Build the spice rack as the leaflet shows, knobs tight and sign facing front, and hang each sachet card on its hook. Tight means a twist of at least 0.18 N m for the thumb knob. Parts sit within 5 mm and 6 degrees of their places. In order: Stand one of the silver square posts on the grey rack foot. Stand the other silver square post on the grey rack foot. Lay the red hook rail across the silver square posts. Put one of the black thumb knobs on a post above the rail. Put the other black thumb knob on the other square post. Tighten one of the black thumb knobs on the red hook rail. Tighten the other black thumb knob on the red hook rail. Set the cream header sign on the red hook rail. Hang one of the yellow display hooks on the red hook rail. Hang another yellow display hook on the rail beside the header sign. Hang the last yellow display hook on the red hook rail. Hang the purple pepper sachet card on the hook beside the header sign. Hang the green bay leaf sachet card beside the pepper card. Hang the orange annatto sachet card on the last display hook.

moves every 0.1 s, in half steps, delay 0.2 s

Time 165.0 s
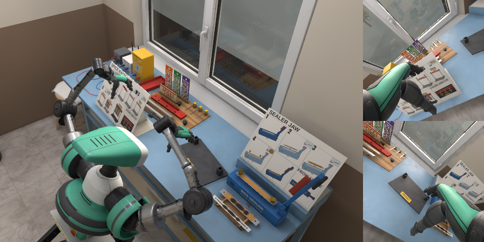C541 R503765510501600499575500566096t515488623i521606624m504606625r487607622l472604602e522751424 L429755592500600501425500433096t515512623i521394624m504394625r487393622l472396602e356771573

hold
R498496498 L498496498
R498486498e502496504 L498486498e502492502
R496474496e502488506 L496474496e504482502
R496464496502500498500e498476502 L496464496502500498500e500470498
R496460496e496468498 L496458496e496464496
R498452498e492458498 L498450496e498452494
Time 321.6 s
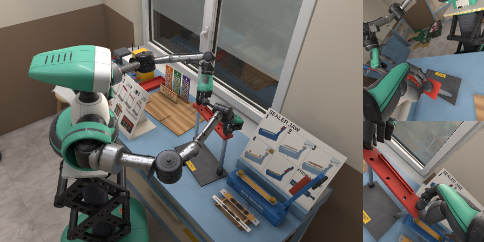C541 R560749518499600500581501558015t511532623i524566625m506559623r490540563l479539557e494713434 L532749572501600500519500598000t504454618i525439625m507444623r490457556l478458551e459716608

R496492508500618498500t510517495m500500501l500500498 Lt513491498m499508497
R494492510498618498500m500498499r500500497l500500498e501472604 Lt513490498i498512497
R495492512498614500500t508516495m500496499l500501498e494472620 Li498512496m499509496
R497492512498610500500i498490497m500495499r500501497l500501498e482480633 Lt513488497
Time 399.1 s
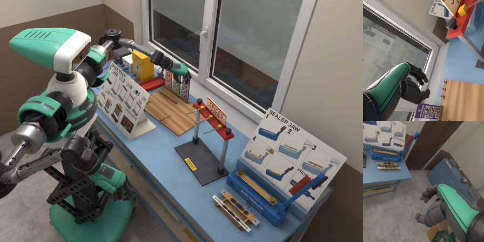C541 R454713405500600499598500479038t515521624i523573626m506573625r490540566l479539559e358709411 L511755623519595525402519500014t516469624i523440625m506440625r490460565l478461559e408716663

L503538600480458505500t500502501
L505534598480458505500
L505532598480458505500
L505532600480458505500
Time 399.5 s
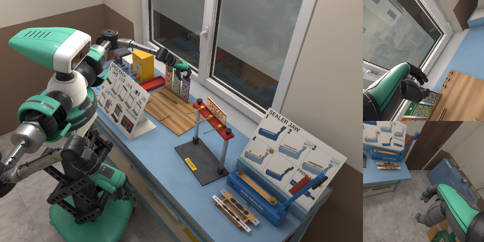C541 R454713405500600499598500479038t515521624i523573626m506573625r490540566l479539559e358709411 L511762643510598515406514470016t515469625i523438626m506437625r490460566l478461560e405716663

L505532600480460505500
L504530590482462503500
L504526578484468503500
L503520558488476503500
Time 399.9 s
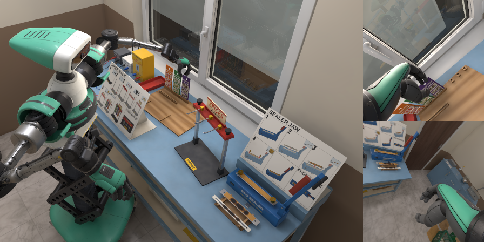C541 R454713405500600499598500479038t515521624i523573626m506573625r490540566l479539559e358709411 L512769663503600503418504442016t515469625i523438626m506437625r490460566l478461560e407715663

L502512538492484502500
L501504516498492500500
hold
hold
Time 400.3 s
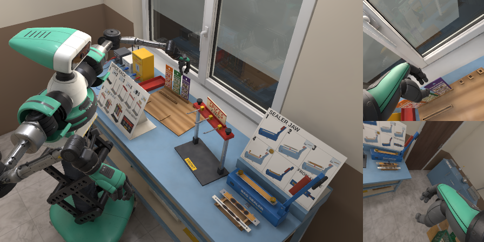C541 R454713405500600499598500479038t515521624i523573626m506573625r490540566l479539559e358709411 L513773673501600495428497430016t515469625i523438626m506437625r490460566l478461560e409715663

hold
hold
hold
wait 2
L500500498
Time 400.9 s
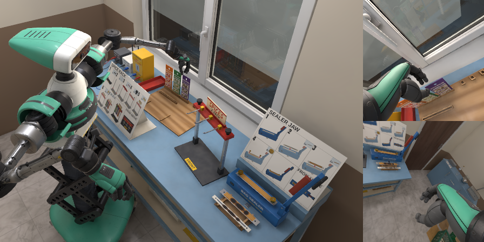C541 R454713405500600499598500479038t515521624i523573626m506573625r490540566l479539559e358709411 L513773673502600495429498430016t515469625i523438626m506437625r490460566l478461560e409715663

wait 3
L504510504t500494500i500506500m500505500
L506520506500500502500
L506528506t500494500i500506500m500505500
L504528502t500494500i500506500m500505500
L500522502500498500500t500495500i500506500m500505500
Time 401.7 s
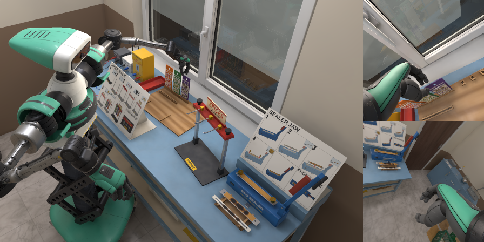C541 R454713405500600499598500479038t515521624i523573626m506573625r490540566l479539559e358709411 L514775674501600495429498430007t515465625i523443626m506441625r490460566l478461560e411715662

L500512500t500495500m500505500
Lt500497499i500503499m500501500
L500502500t501491497i499505498m500502499r500500499l501500499
Lt502484494i498508497m500505497r500500497l501500497
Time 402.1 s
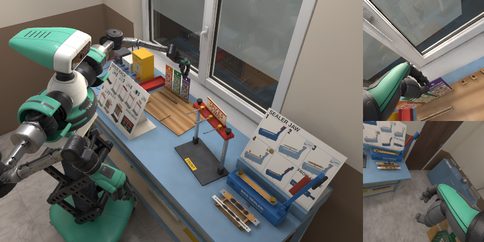C541 R454713405500600499598500479038t515521624i523573626m506573625r490540566l479539559e358709411 L514779674501600495429497429000t515461625i524447626m506446626r490460566l478461560e411715662

Lt502480492i497510496m499507496
L500492500t502482493r500500497
L498482500t502481493i497511496m499508496r500500497l501500497
L500470500
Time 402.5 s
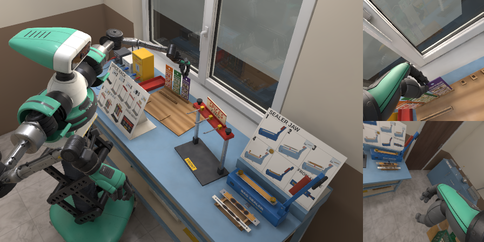C541 R454713405500600499598500479038t515521624i523573626m506573625r490540566l479539559e358709411 L514779674501600495429497429000t515459624i523447626m506446625r491460563l479461557e411715662

L500462500r500500497
L500460500r499500497l500500498
L500466500
L500480500
